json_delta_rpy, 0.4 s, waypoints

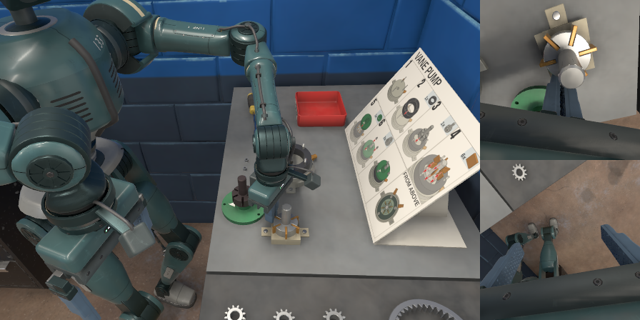R 385 -287 245, 0 0 -100, 0 -100 0, 110. L 494 29 39, 0 -1 -100, -21 -98 1, 3. Base. Camera 639 -440 636, -31 69 -66, 93 37 -6

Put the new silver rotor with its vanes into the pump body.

{"right": {"position": {"x": 0.2, "y": -0.1, "z": -0.1}}, "left": {"position": {"x": 0.1, "y": 0.0, "z": -0.1}, "rotation": {"roll": -0.1, "pitch": 0.0, "yaw": -0.1}, "grip": 0.15}}
